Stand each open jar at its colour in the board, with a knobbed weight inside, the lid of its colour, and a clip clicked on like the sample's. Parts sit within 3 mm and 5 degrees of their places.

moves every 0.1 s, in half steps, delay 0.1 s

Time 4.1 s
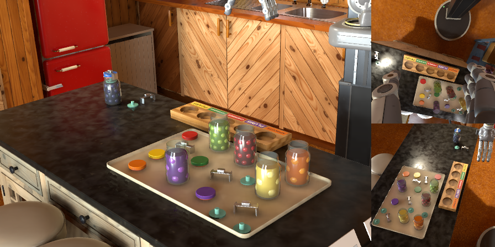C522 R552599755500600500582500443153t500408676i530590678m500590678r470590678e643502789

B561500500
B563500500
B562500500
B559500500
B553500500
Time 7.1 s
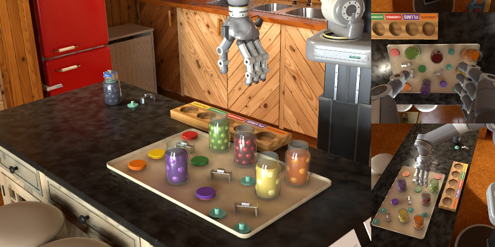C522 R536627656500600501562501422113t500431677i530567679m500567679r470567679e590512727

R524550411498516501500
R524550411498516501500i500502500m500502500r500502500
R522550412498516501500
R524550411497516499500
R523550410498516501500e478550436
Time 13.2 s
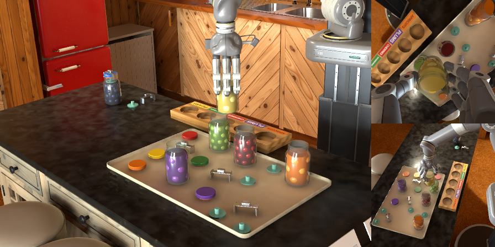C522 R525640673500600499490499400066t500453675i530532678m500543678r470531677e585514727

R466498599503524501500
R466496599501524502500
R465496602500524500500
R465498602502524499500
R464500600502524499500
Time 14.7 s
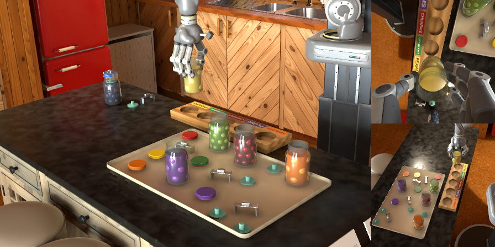C522 R497651752501600500435501424066t500453675i530532678m500543678r470531677e575521753

R487552538
R490556527
R497548514
R500532504
R502512499t500534491
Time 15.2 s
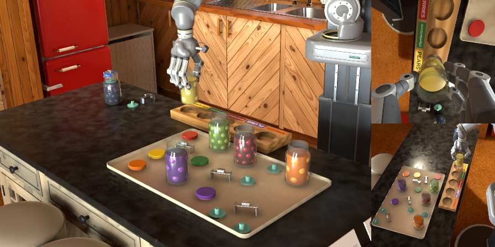C522 R494666762501600500433501426066t500453675i530532678m500543678r470531677e566529759

hold
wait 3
R500496500
hold
hold
R500502500
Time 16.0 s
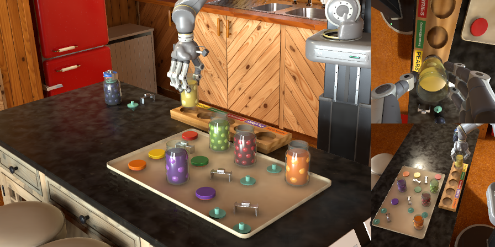C522 R494668762500600500433500426066t500453675i530532678m500543678r470531677e565530759

R497508499
R496512500
R497514499498500501500
R502516499
R503514501
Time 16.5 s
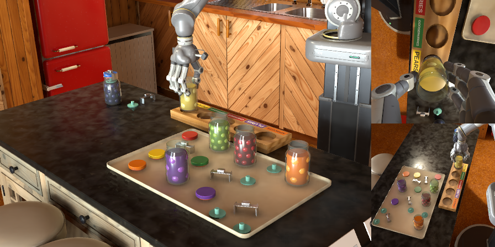C522 R493672762500600500433500426066t500453675i530532678m500543678r470531677e563533759

R501514502
R500514500
R502512499
R500510500
hold
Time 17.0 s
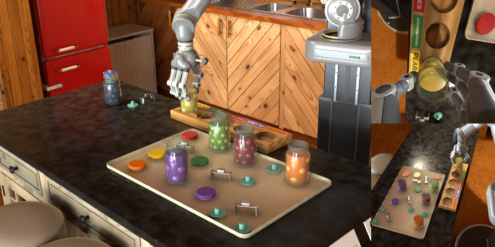C522 R493677762500600500433500426066t500453675i530532678m500543678r470531677e561535760

hold
hold
hold
R502502499t500517497i500492498m500485497r500493498
Rt500499500i500499500m500499500r500499500
R501502497t500499500i500502500m500502500r500502500
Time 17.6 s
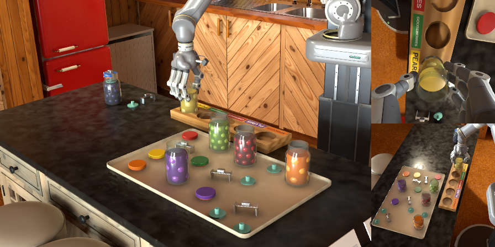C522 R493677762500600500433500426067t500452675i530532678m500543678r470531677e561536760

R501500497t500498500i500503500m500503500r500503500
R501484497t500498500i500505500m500504500r500505500
R501464497t500494500i500512500m500508500r500513500
R501440497t500484500i500523500m500515500r500524500
R504430491t500474499i500529500m500522499r500530500
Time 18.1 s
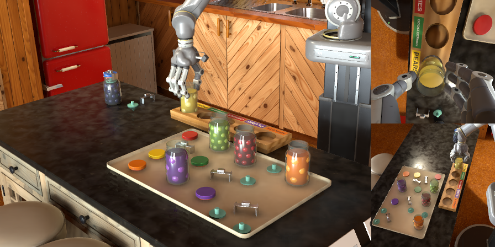C522 R493672762500600500433499425079t500446675i530540678m500549678r470539678e563534759

R511440468t500478500i500527500m500520500r500527500
R522458438t500489500r500517500
R528476414t500499500
R531488400502502499500
R535496395
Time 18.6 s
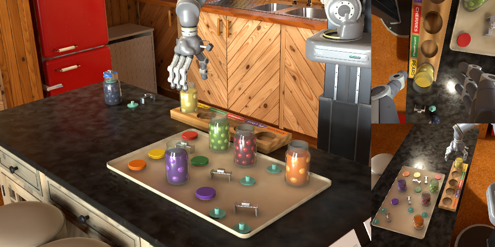C522 R498660746499600500433499426121t500426676i530570678m500570679r470570678e571524752

R535498395e513488460
R534498396499502498500
R534496396
R534498393
R536498392
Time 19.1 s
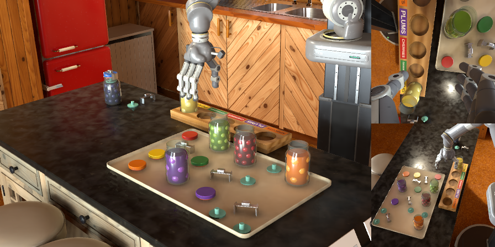C522 R508659717500600500432500427120t500428676i530570678m500571679r470570678e574520740

R535498395500502500500
R533498399
R531498403
R528500414
R519508442
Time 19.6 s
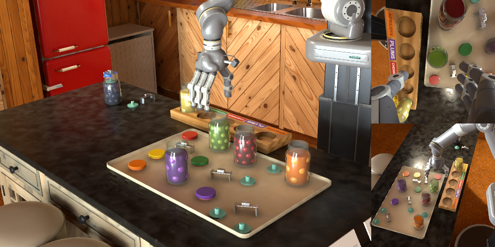C522 R517658689500600501431501428120t500428676i530570678m500571679r470570678e577520726

R510514473
R502510492
hold
hold
hold
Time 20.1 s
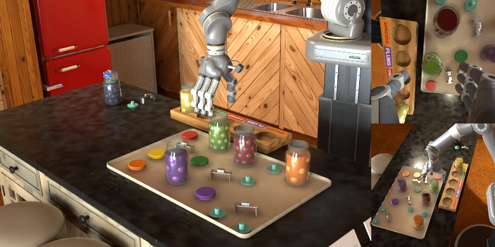C522 R519660683500600500431500428120t500428676i530570678m500571679r470570678e577521722

hold
R501512502t500505500i500496500m500497499r500496500
R503528501t500513500i500488500m500490499r500488500
R502546499i500488500m500489500r500488500
R500556500i500488500m500488500r500488500
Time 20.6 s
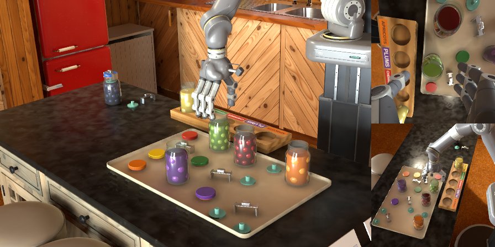C522 R519665683500600500431500428108t500434676i530564678m500565678r470564678e576523721

R501560502t500505500i500488500m500487500r500488500
R501558502498500501500t500504500i500488500m500488500r500488500
R500544500t500505500i500488500m500488500r500488500
R500530500t500508500i500488500m500488500r500488500
R500514500t500509500i500488500m500488500r500489500
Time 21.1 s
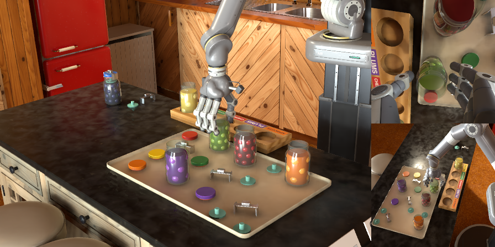C522 R519679684501600500431500428082t500442676i530547678m500548678r470546678e568531717

Rt500510500i500495500m500495500r500495500
Rt500512500i500495500m500501500r500495500
Rt500506499m500496499
R500500500t500520497i500490498m500487498r500490498
Rt500532492i500483496m500476495r500483496
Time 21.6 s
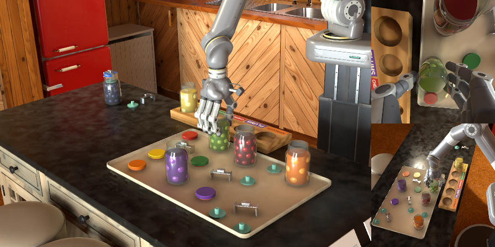C522 R519680684500600500431500427070t500451676i530537678m500544678r470537678e567532717

Rt500536490i500483495m500474494r500483495
Rt500538489i500483496m500468493r500480495
Rt500538489
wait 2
R500482500
R499466503
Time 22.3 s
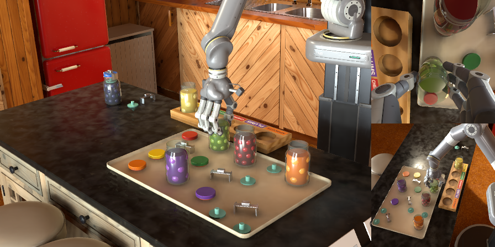C522 R519680684500600500431500427067t500453675i530530677m500544678r470533677e567532717

R497450514
R496438528
R492444549
R490458569
R488474589
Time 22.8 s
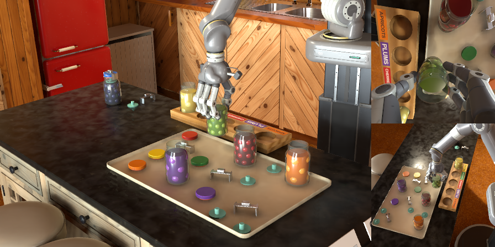C522 R518667692500600500431500427067t500453675i530530677m500544678r470533677e573524723

R483484601500498500500
R483494608
R484500607502498499500
R483502605
R483502605e494504557
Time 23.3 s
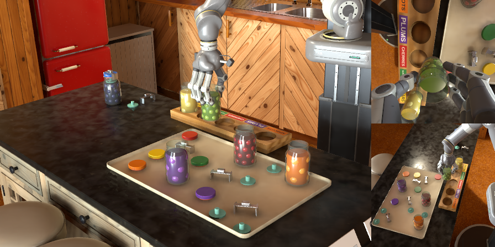C522 R513666720500600500432500426067t500453675i530530677m500544678r470533677e574521737

R484502602e494504557
R487502592500498500500
R490506562
R496510533
R499506510
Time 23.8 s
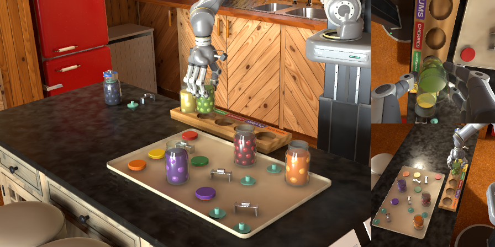C522 R510668743501600499433500426067t500453675i530530677m500543678r470533677e572522751

R501500502
hold
hold
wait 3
R502504499
R503512501
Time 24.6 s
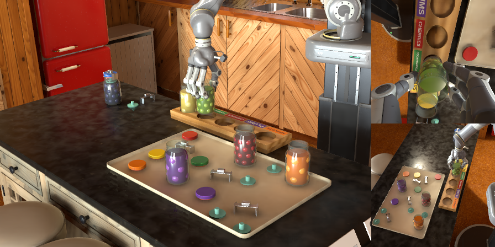C522 R510669744500600500433500426067t500453675i530530677m500543678r470533677e572523751

R503516501
R500516500
R502516499
R502516499
R500516500
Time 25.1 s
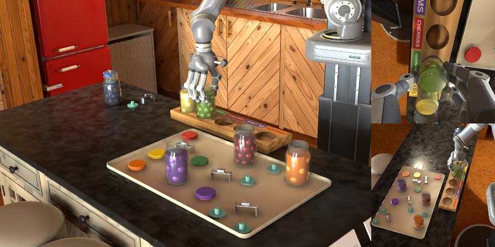C522 R510674744501600500433500426067t500453675i530530677m500543678r470533677e569526751

R500512500
R500506500
hold
hold
R502502499t500519496i500493498m500484497r500491498
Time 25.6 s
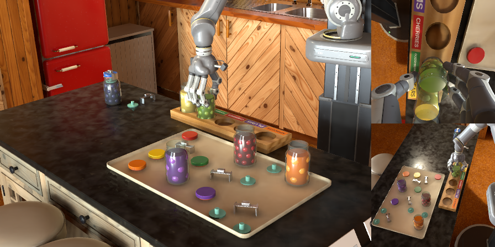C522 R510677744500600500433500426067t500453675i530530677m500543678r470533677e567528751

Rt500500501i500499500m500499500r500499500
Rt500499500i500502500m500501500r500502500
R499500498t500498500i500503500m500503500r500503500
R499484498t500498500i500505500m500504500r500504500
R501466497t500494500i500513500m500508500r500513500
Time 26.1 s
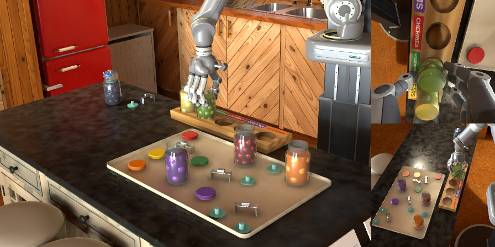C522 R510677744500600500433500426073t500449676i530532677m500545678r470535678e567528751

R502442499t500484500i500525501m500515500r500523501
R503430493t500475499i500531501m500522500r500529500
R511440468t500479500i500527500m500520500r500525500
R520458439t500489500m500512500
R526476415t500498500r500508500
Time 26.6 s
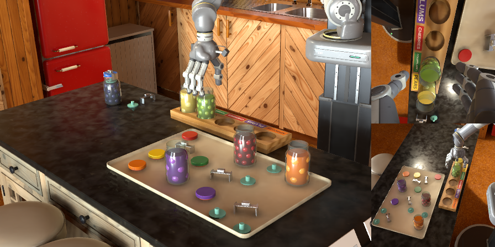C522 R512662739500600500433500426118t500427676i530565678m500568679r470566678e576520750

R530488401i500503500
R533494394500502500500
R533498394
R533498394
R533498394
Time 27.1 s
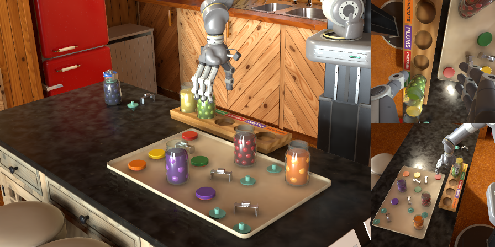C522 R520659711500600500432500426119t500428676i530570678m500570679r470571678e580516737

R533498394500502500500
R534498396
R533498394
R531498396
R533498394
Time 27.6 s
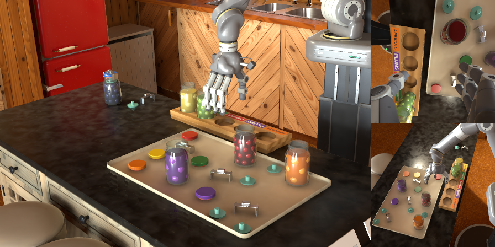C522 R529659682500600501432500427120t500428676i530570678m500570679r470571678e583517723

R532498397
R531498403
R526500415497502499500e497516464
R517508443e493516476
R508514474500500500500e494512485
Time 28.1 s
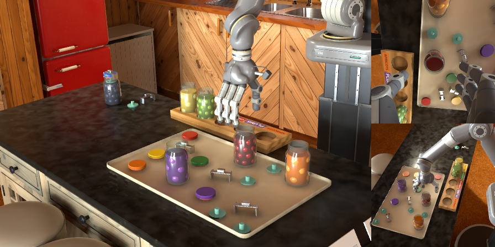C522 R537659656500600500431500428120t500428676i530570678m500570679r470571678e584520710

R504510491
hold
hold
hold
hold
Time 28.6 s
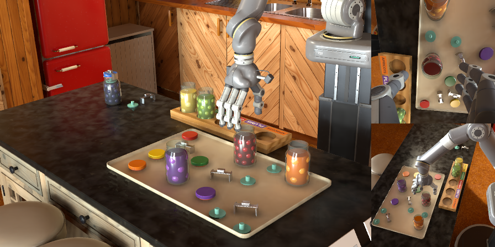C522 R538660654500600500431500428120t500428676i530570678m500570679r470571678e583522708

hold
R501512502t500505500i500496500m500497500r500497500
R501528502t500513500i500488500m500489500r500489500
R499544503i500488500
R499556503i500488500m500489500r500489500
R501560502498500501500t500505500i500488500m500489500r500489500
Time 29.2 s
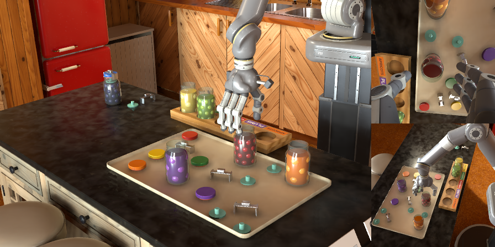C522 R538666654500600500431500428103t500436676i530561678m500562679r470563678e580525706

R500558500t500503500i500488500m500489500r500489500
R500546500t500505500i500488500m500489500r500488500
R500530500t500508500i500488500m500488500r500488500
R500514500t500509500i500488500m500488500r500488500
Rt500509500i500495500m500489500r500490500
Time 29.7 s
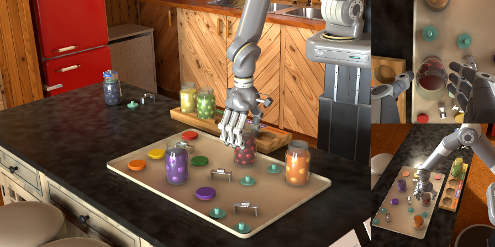C522 R538680654500600500431500428081t500443676i530545678m500547679r470547678e575532701

Rt500511500i500495500m500500499r500495500
Rt500501500i500499500m500499500r500500499
Rt500514498i500492498m500491498r500494498
R500500500t500527494i500486497m500480496r500487497
Rt500538489i500481495m500475494r500481495
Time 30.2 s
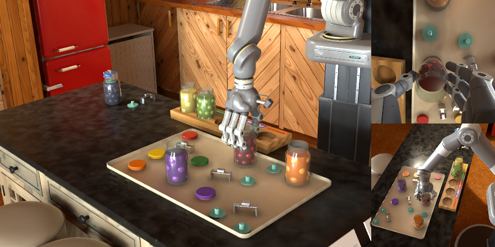C522 R538680654500600500431500428071t500450676i530537678m500544679r470538678e575532701

Rt500536490m500474494r500485497
Rt500539489i500481496m500469493r500484497
hold
hold
R500484500i500482495r500485496
R499466503
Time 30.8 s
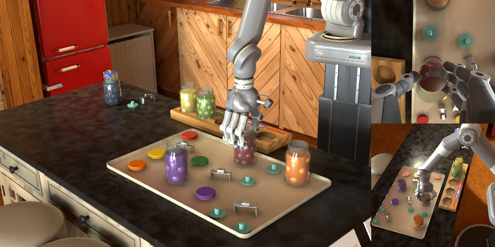C522 R538680654500600500431499428067t500453675i530532677m500543678r470531677e575532701

R498450515t500537490r500486496
R495440531
R491446552
R488460570
R487474587
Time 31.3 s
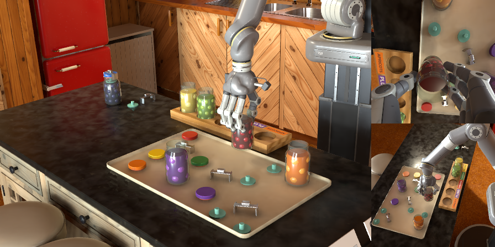C522 R537668663500600499431499428067t500453675i530532677m500543679r470531677e580524709

R484482598502498499500
R483490605
R482496606
R482500604500498500500
R482500604
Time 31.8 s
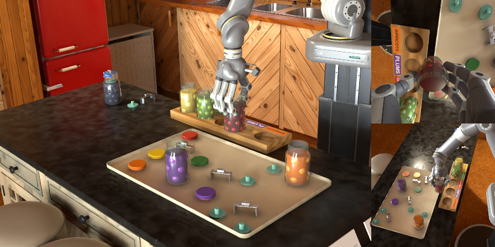C522 R532665690500600500432500427067t500453675i530532677m500543679r470531677e581518724

R483500605
R483500605502500499500
R482500599
R486504590
R490508562t500536490i500483495m500471493
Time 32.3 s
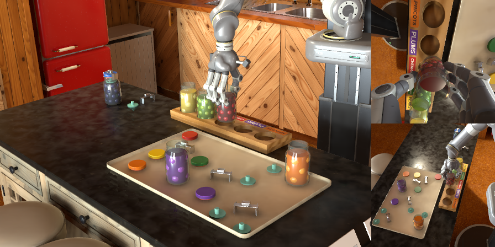C522 R527667719500600500433500426067t500453675i530532677m500543679r470531677e580516738

R496510533
R499504510
R501500502
hold
R500496500500498500500
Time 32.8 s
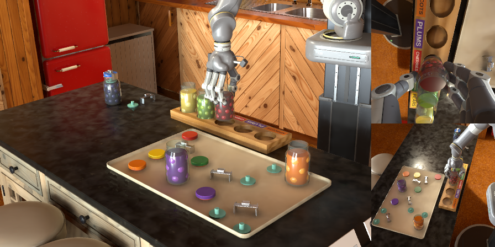C522 R526669725500600500433500426067t500453675i530532677m500543679r470531677e578517742

hold
hold
hold
R500504500
R500512500
R500516500
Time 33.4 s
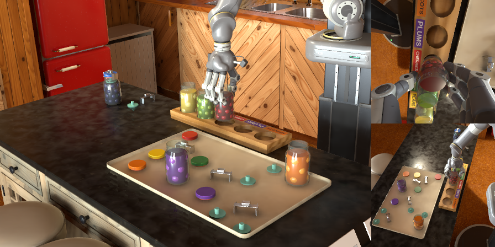C522 R526670725500600500433500425067t500453675i530532677m500543679r470531677e578518742

R500516500
R500516500
R501516502
R501516502
R500514500
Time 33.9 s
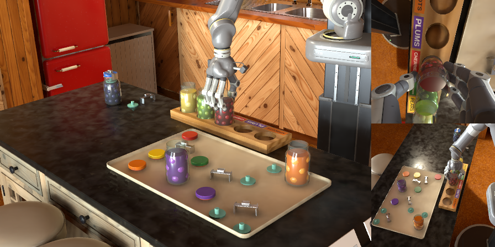C522 R526675725500600500433500425067t500453675i530532677m500543679r470531677e574521741

R502506499
hold
hold
hold
R500502500t500519497i500491498m500485498r500493498
Rt500501500i500499500m500499500r500499500
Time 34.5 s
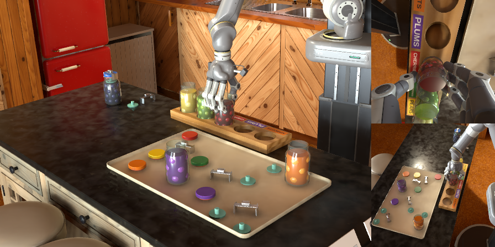C522 R526677726500600500433500425067t500453675i530532677m500543678r470531677e572522741

R499502498t500499500i500502500m500502500r500502500
R499500498t500498500i500503500m500503500r500503500e500500507
R499486498t500498500i500505500m500505500r500505500
R500468500t500494500i500513500m500508500r500514500
R499442498t500484500i500523501m500515500r500524501
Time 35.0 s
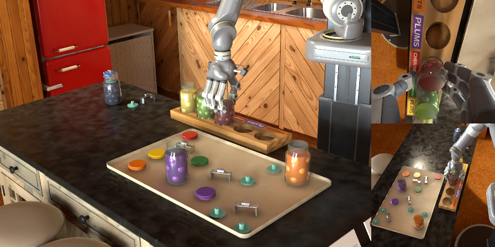C522 R526676726500600500433500425074t500448675i530534677m500546679r470533677e573522742

R500426496t500474499i500529501m500521500r500530501
R495432487t500479500i500526501m500520500r500527501
R488448472499502498500t500489500i500517499m500512499r500517500
R476460452499504498500t500499500i500508499
R468470435499508498500
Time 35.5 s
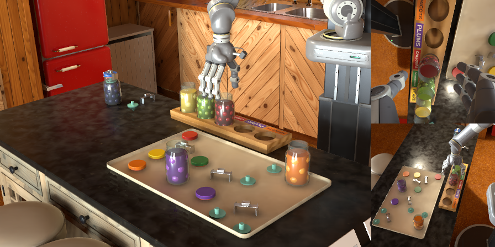C522 R525660722500600499433499426121t500425676i530567679m500569679r470568679e584514742

R464480419498512497500
R460488410497514495500
R455494405495516496500
R455500405495520496500
R457504404493520497500
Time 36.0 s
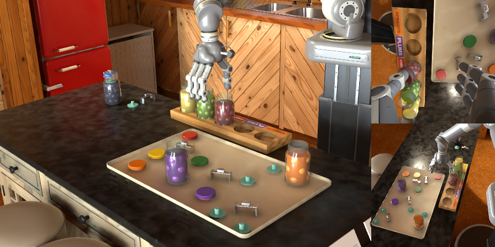C522 R514654700503600497425500434120t500427676i530570678m500570678r470570678e578518733

R457506404495520499500
R457506404495520499500
R457504404493518497500e462544464
R458504406492518498500
R456506407493520500500
